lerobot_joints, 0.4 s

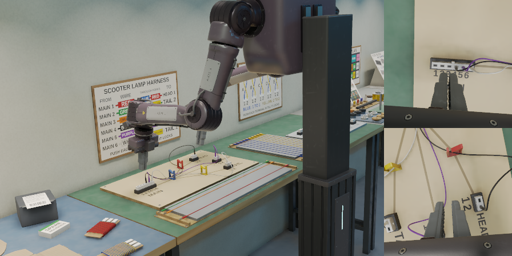R joints 46 8 -48 43 -66 -35 7, 557 -42 891, 1 26 -97, 100 -4 0, 11. L joints 4 17 8 83 -62 -71 60, 475 316 891, 15 2 -99, 11 -99 0, 2. Torso joints 918. Base. Camera -939 1242 1442, 75 -62 -24, -65 -76 -5
{"right_j1.pos": 46.4, "right_j2.pos": 8.1, "right_j3.pos": -47.7, "right_j4.pos": 42.7, "right_j5.pos": -66.2, "right_j6.pos": -35.4, "right_j7.pos": 7.4, "right_grip.pos": 10, "left_j1.pos": 4.5, "left_j2.pos": 17.1, "left_j3.pos": 8.1, "left_j4.pos": 83.5, "left_j5.pos": -62.3, "left_j6.pos": -71.3, "left_j7.pos": 60.3, "left_grip.pos": 2, "t1.pos": 917.7, "forward.pos": 0.0, "left.pos": 0.0, "turn_left.pos": 0.0}

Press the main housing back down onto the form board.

{"right_j1.pos": 46.5, "right_j2.pos": 8.0, "right_j3.pos": -47.7, "right_j4.pos": 42.2, "right_j5.pos": -66.1, "right_j6.pos": -35.2, "right_j7.pos": 7.2, "right_grip.pos": 10, "left_j1.pos": -13.3, "left_j2.pos": 30.0, "left_j3.pos": -4.3, "left_j4.pos": 97.7, "left_j5.pos": -32.1, "left_j6.pos": -49.9, "left_j7.pos": 50.9, "left_grip.pos": 7, "t1.pos": 917.7, "forward.pos": 0.2, "left.pos": 0.0, "turn_left.pos": 0.0}
